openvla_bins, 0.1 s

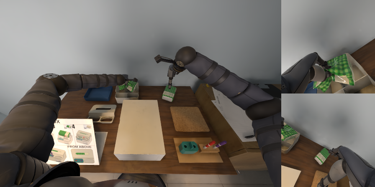R 176 -78 568, 0 70 72, 20 -70 68, 96, tips 15 -12 123, 21 106 124, 4 106 125, -13 107 122, -28 104 102. L -120 -83 812, 0 48 88, 0 88 -48, 0, tips 13 -41 125, 24 -46 124, 7 -49 127, -10 -41 57, -21 -40 52. Base. Head 12 46. Camera 684, 0 -70 -72

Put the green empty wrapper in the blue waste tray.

128 128 128 128 128 128 255 128 128 128 128 128 128 128 128 128 128 128 128 128 128 128 126 119 119 128 128 128 0 128 128 128 128 128 128 128 128 128 128 128 128 128 128 128 128 128 128 128 128
